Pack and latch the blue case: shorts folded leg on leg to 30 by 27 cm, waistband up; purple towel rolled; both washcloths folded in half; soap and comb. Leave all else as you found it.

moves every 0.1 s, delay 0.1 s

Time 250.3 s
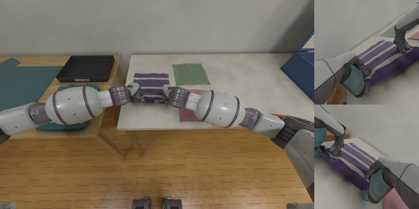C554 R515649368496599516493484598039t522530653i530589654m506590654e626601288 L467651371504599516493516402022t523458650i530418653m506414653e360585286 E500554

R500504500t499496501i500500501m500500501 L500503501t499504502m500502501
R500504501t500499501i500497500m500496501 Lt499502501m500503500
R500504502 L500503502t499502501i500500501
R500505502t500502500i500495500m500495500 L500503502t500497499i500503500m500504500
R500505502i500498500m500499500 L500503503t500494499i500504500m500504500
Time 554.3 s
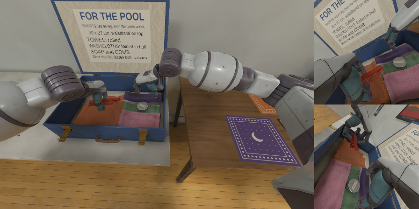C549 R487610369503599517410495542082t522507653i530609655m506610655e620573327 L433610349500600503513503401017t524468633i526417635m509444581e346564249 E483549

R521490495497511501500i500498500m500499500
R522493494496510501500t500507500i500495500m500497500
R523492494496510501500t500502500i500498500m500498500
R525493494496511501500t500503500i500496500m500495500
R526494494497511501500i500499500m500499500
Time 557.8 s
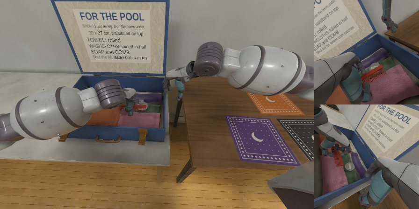C549 R521602361500600500440500580063t522517653i530600655m506600655e647560306 L467625351500600502498502400017t524468633i526417635m509444581e363577271 E483549

L507529500e505513498
L504529500500502500500
L502528500500501500500
L501528500
L500525500
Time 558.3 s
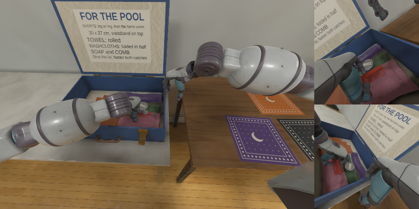C549 R521602361500600500440500580063t522517653i530600655m506600655e647560306 L470640351500600502494502400017t524468633i526417635m509444581e366584270 E483549

L500523500e502509496
L500518500
L500514500
hold
L500502500
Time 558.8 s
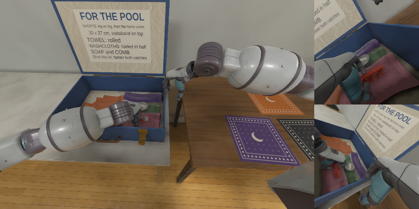C549 R521602361500600500440500580063t522517653i530600655m506600655e647560306 L470650351500600502494502400017t524468633i526417635m509444581e367589268 E483549

hold
hold
L500501500
L500502500
L500503500
L500503500
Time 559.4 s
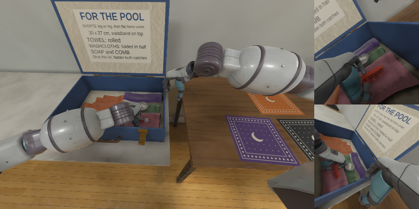C549 R521602361500600500440500580063t522517653i530600655m506600655e647560306 L470651351500600503494503400017t524468633i526417635m509444581e367589268 E483549

L500503500
L500503500
L500503500
L500503500
hold
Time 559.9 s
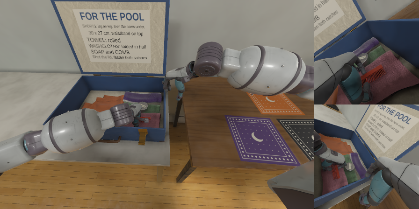C549 R521602361500600500440500580063t522517653i530600655m506600655e647560306 L470653351500600503494503400017t524468633i526417635m509444581e367590268 E483549

hold
hold
Lt500497499m500500501
Lt500499499i500501499m500501505
Lt500501500i500497500m500502509
Lt500502500i500496500m500501510
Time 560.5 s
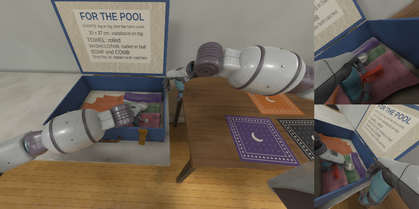C549 R521602361500600500440500580063t522517653i530600655m506600655e647560306 L470653351500600503494503400017t524468633i526417635m509445584e367590268 E483549

Lt500502500i499496501m500500507
hold
Lt500502500i499496501
hold
Lt500503500i499495500
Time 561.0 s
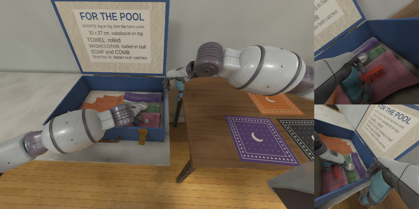C549 R521602361500600500440500580063t522517653i530600655m506600655e647560306 L470653351500600503494503400021t524471633i525413635m509446593e367590268 E483549

L500500500t500502500i499496500
Lt500503500i499495500
hold
L499500500
Li500498500
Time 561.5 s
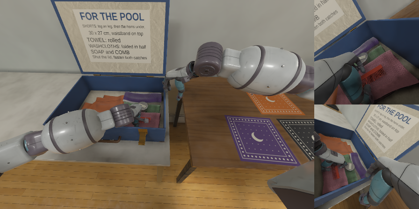C549 R521602361500600500440500580063t522517653i530600655m506600655e647560306 L470653351500600503494503400028t524475633i524408635m509446593e367590268 E483549

L500500500
Li500499500
Li500500499
L500499500i500501500
L500496500
L500491500t500501500
L500486500
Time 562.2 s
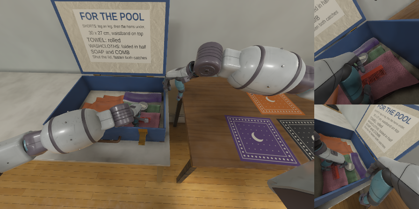C549 R521602361500600500440500580063t522517653i530600655m506600655e647560306 L470652351500600503494503400028t524475633i524408635m509446593e367590268 E483549

L500482500e497489505
L500478500
L500475500
L499473500
L498472501
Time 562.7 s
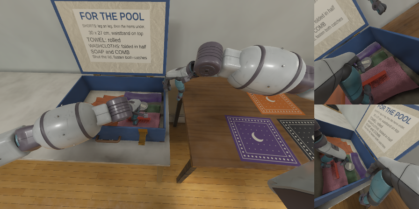C549 R521602361500600500440500580063t522517653i530600655m506600655e647560306 L470642351500600503494503400029t524476633i524408635m509446593e366585269 E483549

L497472501e496483504
L496473500e495482504
L496473501
L495476500
L495475501
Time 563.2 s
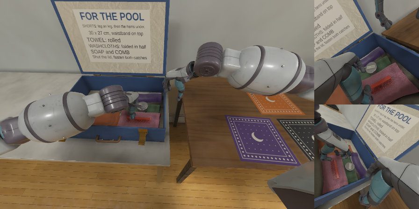C549 R521602361500600500440500580063t522517653i530600655m506600655e647560306 L469628351500600503494503400029t524476633i524408635m509446593e363578271 E483549

L494478501
L494480501
L492482500e494486499
L490484500499500500500
L488484501
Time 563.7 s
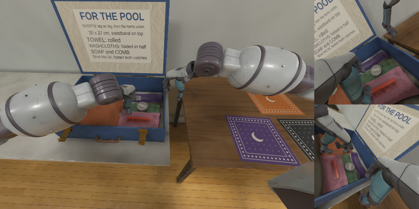C549 R521602361500600500440500580063t522517653i530600655m506600655e647559306 L465617351500600503494503400029t524476633i524408635m509446593e361572271 E483549

L485484501
L483484501t500501500
L480485501499500500500
L478487502
L475487502
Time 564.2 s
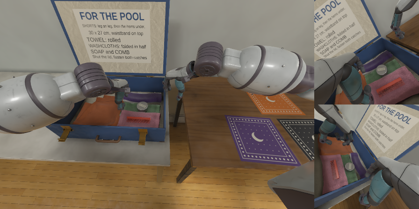C549 R521602361500600500440500580063t522517653i530600655m506600655e647560306 L457609352500600501494501400030t524477633i524408635m509446593e356567267 E483549

L474489502t500500501i500499501e487487483
L473489501499500500500
L472490502
L472492501
L474494502
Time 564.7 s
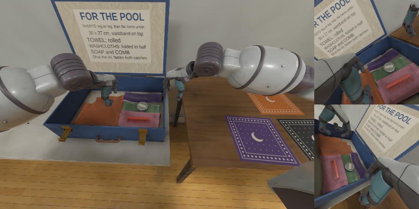C549 R521603361500600500440500580063t522517653i530600655m506600655e647560306 L444604353500600500494500400030t524477634i524407636m509446593e350562258 E483549

L479495501
L485498501
L492499501
hold
hold
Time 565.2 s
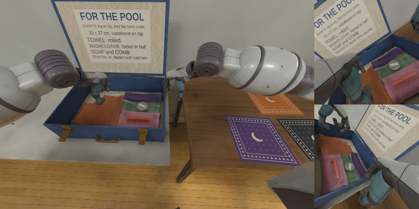C549 R521602361500600500440500580063t522517653i530600655m506600655e647560306 L435603353500600500494500400030t524477634i524407636m509446593e346560252 E483549

hold
hold
B500503498
B499507495
B499512492
B499516491
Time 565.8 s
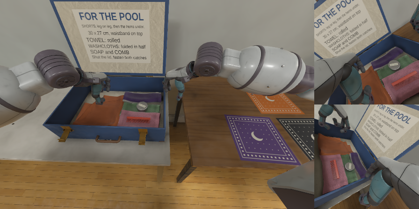C549 R521603361500600500440500580063t522517653i530600655m506600655e647560307 L435603353500600500494500400030t524477634i524407636m509446593e346560251 E483549

B498520489
B498524486
B498527483
B498530482
B497533480
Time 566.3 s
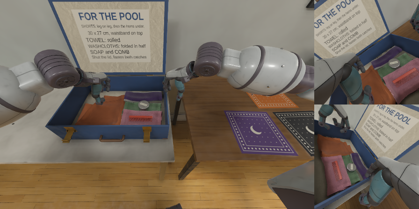C549 R521602361500600500440500580063t522517653i530600655m506600655e647560308 L435603353500600500494500400030t524477634i524407636m509446593e347560252 E483549

B497535479
B497537477
B497539477
L500500500 B497540475
B497541475
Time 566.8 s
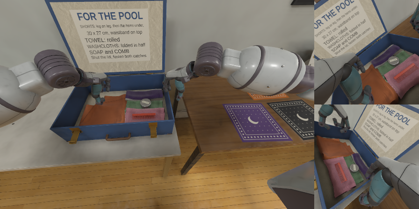C549 R521602361500600500440500580063t522517653i530600655m506600655e648560308 L435603353500600500494500400030t524477634i524407636m509446593e348560251 E483549

B497541475
B497542475
B498541475
B498541475
B497539476
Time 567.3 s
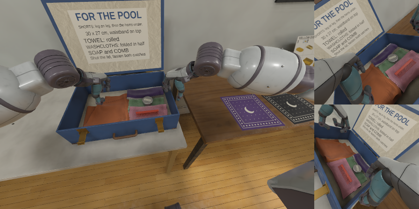C549 R521602361500600500440500580063t522517653i530600655m506600655e648560308 L435603353500600500494500400030t524477634i524407636m509446593e348560252 E483549

B497538477
B497535479
B497533480
B498530482
B498527483
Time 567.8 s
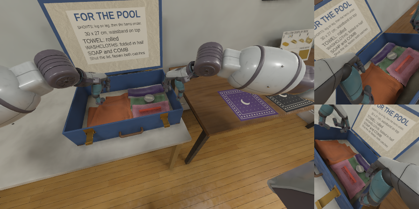C549 R521602361500600500440500580063t522517653i530600655m506600655e648560308 L435603353500600500494500400030t524477634i524407636m509446593e348560252 E483549

B498524486
B498520488
B499517490
B499512492
B499508495
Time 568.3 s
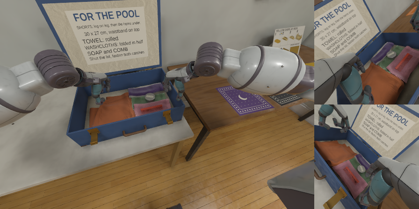C549 R521602361500600500440500580063t522517653i530600655m506600655e647560307 L435603353500600500494500400030t524477634i524407636m509446593e347560252 E483549

B499504498
hold
hold
hold
hold
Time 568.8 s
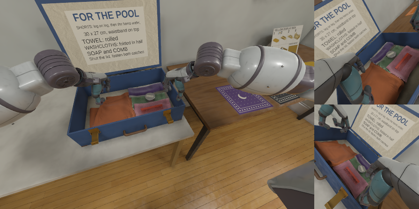C549 R521602361500600500440500580063t522517653i530600655m506600655e647560306 L435603353500600500494500400030t524477634i524407636m509446593e346560252 E483549

hold
E503496
E515476
E533445
E551414
E560399
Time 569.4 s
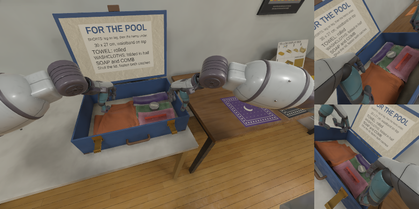C542 R530605358500600500446500584063t522517653i530600655m506600655e652562294 L444605356500600500487500401030t524477634i524407636m509446593e348562261 E487542

E556407
E539435
hold
hold
hold
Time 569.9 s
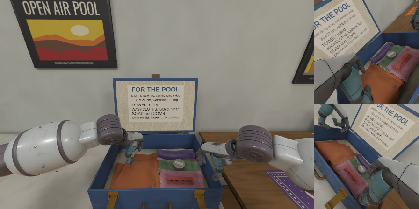C521 R558613345500600500466500594063t522517653i530600655m506600655e662570256 L474613363500600500465500406030t524477634i524407636m509446593e359570292 E500521

hold
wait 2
R499494503500501500500 L497500499
R498487508501502501500 L493500499500499500500
R497479513501502502500t500501500i500499500m500499500 L487500499
R495473516501503502500m500498500 L483500498500498500500
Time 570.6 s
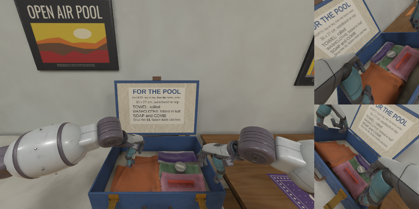C520 R558611346499600501468499595063t522517653i530600655m506600655e662570257 L473613363500600500465500406030t524477634i524407636m509446593e358570292 E500520

R494468519501504502500t500504500i500498500 L480499497500498500500
R493465521502505502500t500501500 L478499497500498500500
R493464522502505503500t500502500i500498500m500499500 L477500497500498500500
R492464523502505503500t499500500i500499500e489494523 L478500497500497500500
R492465523502504503500e488492524 L478500497499497500500
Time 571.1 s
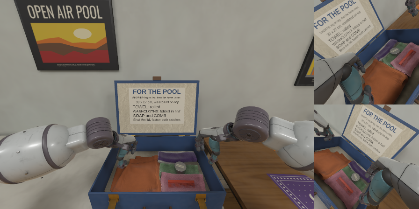C520 R555595356495600503474496597058t522519653i530598655m506598655e658569266 L463613362500600501468501405030t524477634i524407636m509446593e352569285 E500520

R491464523502504502500 L478499497
R490466522502505502500m500499500 L478501497500498500500e488495483
R490464523502505503500 L477499498500497500500e487492482
R490466522502505503500t500501500i500499500 L477500497500497500500
R490466522502504503500 L477500497500498500500
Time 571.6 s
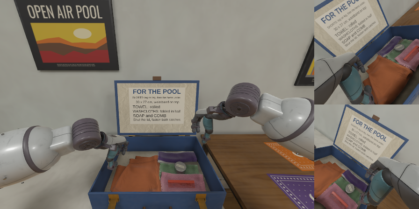C520 R551577367490599507483492598058t521519653i530597655m506597655e651566279 L452613360500600500473500404030t524477634i524407636m509446593e346567276 E500520

R489465522502504502500 L477500497500498500500
R488465523502503501500 L477499497
R487464522501503501500i500499500m500499500 L477499497500499500500
R487463522501502501500e479482525 L476499497500499500500
R486461521502502501500e479480524 L477500497
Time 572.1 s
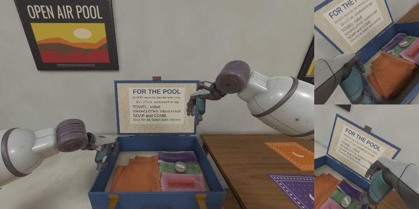C520 R545559379487599510489489599056t521520653i530596655m506596655e642561292 L441613359500600500476500403030t524477634i524407636m509446593e340565266 E500520

R485461521502502501500e477480524 L477500497500498500500
R484462521502503501500t500501500e474481525 L477500497
R484462522502503501500e476480522 L476499498
R483464522502502501500 L476501497500499500500
R483465522502502501500 L476500497
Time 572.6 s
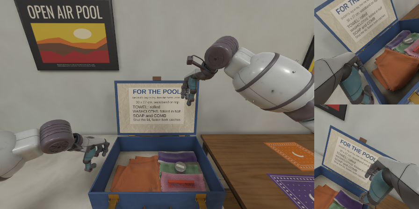C520 R537540390485598512494487599055t521520653i530596655m506596655e630551304 L429612357500600500478500403030t524477634i524407636m509446593e335562256 E500520

R483466522502503501500t500501500i500499500m500499500 L476499497500498500500
R482469523502503501500 L476500497
R482472524502502501500 L477500497
R482475525502502501500 L477499497500499500500
R482479526502503501500 L477499497500498500500
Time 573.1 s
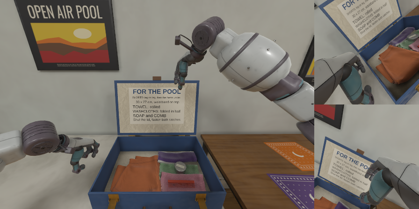C520 R529523401484598515498484599053t521521653i530595655m506595655e616541314 L417612356500600500480500402030t524477634i524407636m509446593e332559247 E500520

R481482527e472483513 L477500497
R480486529501502501500e473484511 L477500497
R479487531 L477500496500499500500
R477489533 L478500496
R475489535 L478500496500498500500
